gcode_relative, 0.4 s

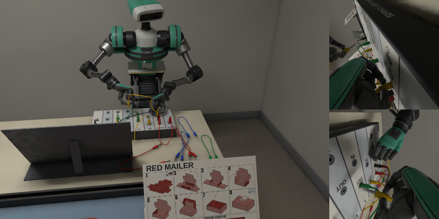R 614 -140 153, 74 14 -66, -18 98 1, 2, tips 17 34 107, 18 56 108, 6 45 62, -10 43 56, -22 42 51. L 612 25 75, 88 5 -47, -2 100 7, 2, tips 15 -34 107, 18 -57 109, 7 -45 63, -11 -43 56, -22 -42 51. Base. Camera 2098 -107 924, -87 10 -48, 12 99 0

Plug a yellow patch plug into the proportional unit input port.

T1 G91 G1 X0.0 Y0.0 Z0.0 A0.0 B0.0 C0.0 S0.2
T2 G91 G1 X0.0 Y0.0 Z0.0 A0.0 B0.0 C0.0 S4.5
T2 M100 (thumb) -4.9 20.5 11.2
T2 M100 (index) -4.1 -19.4 13.1
